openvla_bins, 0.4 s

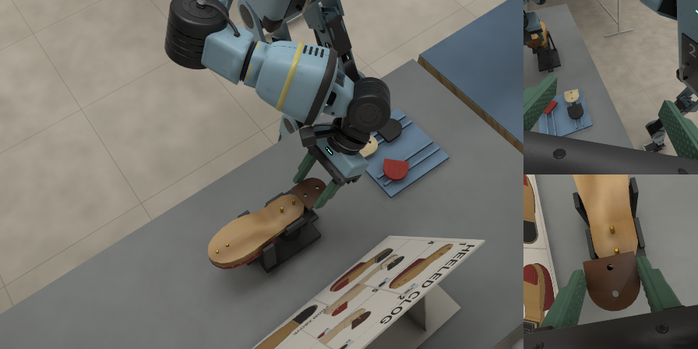R 91 28 977, -41 68 61, -56 -71 43, 55. L 410 -417 990, -84 44 32, -11 -71 69, 110. Camera 1026, -7 -49 -87

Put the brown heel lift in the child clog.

112 135 126 128 128 128 100 128 128 128 128 128 128 255
